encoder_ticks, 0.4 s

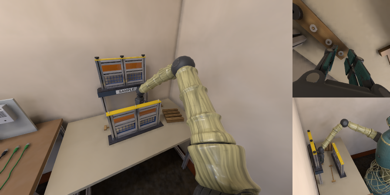R joints 121 31 17 79 142 43 -16, 889 -411 46, 12 6 -99, -43 90 0, 32. Torso joints 555. Base. Head -31 30. Camera 128 -47 679, 74 -44 -50, -51 -86 0
3429,2397,2246,2943,3661,2539,1864,32,555,0,0,2048,1696,2389

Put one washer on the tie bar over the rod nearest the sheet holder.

3415,2396,2249,2938,3657,2530,1865,32,555,0,0,2048,1696,2389
